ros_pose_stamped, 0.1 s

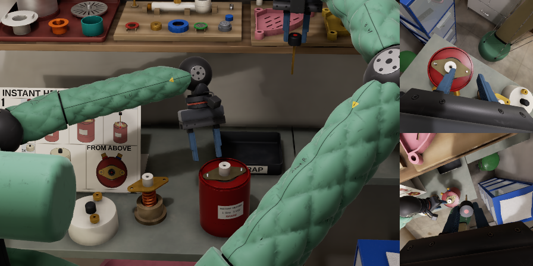R 880 -375 526, 0 1 -100, 0 -100 -1, 30. L 785 -176 226, -46 -21 -86, -43 90 1, 50. Camera -481 -397 1182, 81 15 -57, 17 -98 -2
right_pose: {position: {x: 0.8795, y: -0.3751, z: 0.5257}, orientation: {x: -1.000, y: 0.001, z: 0.001, w: 0.003}}
right_gripper: {position: 0.0304}
left_pose: {position: {x: 0.7846, y: -0.1764, z: 0.2259}, orientation: {x: 0.215, y: -0.940, z: 0.055, w: 0.258}}
left_gripper: {position: 0.0503}

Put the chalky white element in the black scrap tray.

right_pose: {position: {x: 0.8798, y: -0.3751, z: 0.5257}, orientation: {x: -1.000, y: 0.000, z: 0.001, w: 0.004}}
right_gripper: {position: 0.0000}
left_pose: {position: {x: 0.7878, y: -0.2113, z: 0.2278}, orientation: {x: 0.201, y: -0.936, z: 0.059, w: 0.282}}
